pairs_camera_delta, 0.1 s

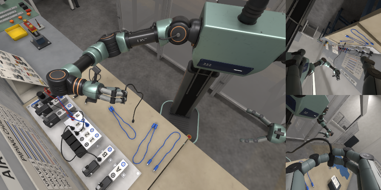R -57 4 547, 98 20 6, 1 24 -97, 5, tips 0 -17 129, 12 6 131, -12 6 133. L 508 151 760, -84 -21 50, -32 94 -14, 126, tips 0 75 145, 12 -74 147, -12 -74 147. Base. Camera 1780, 2 -51 -86

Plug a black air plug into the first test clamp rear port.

R: position x=-1 y=-1 z=+1 grip=-5 thumb thumb_x=+0 thumb_y=+16 thumb_z=-9 index index_x=+0 index_y=-12 index_z=-7 middle middle_x=+0 middle_y=-16 middle_z=-10 | L: position x=-1 y=-1 z=+0
